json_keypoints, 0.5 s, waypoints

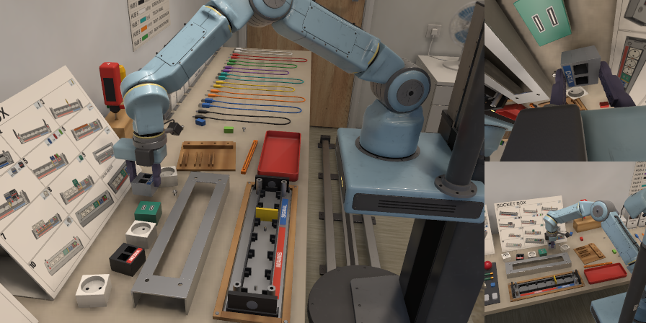R 609 297 909, 0 0 -100, 99 -10 0, 44. Base. Camera 332 1052 1405, 10 -86 -50, -99 -12 1
{"arm": {"points": [609.3, 296.9, 1028.8, 577.4, 300.4, 908.9, 640.8, 293.9, 908.8]}, "base": [0.0, 0.0, 0.000]}

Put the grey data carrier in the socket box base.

{"arm": {"points": [416.2, 315.8, 1068.2, 388.9, 317.5, 948.3, 443.4, 314.9, 948.2]}, "base": [0.1, -0.2, 0.000]}
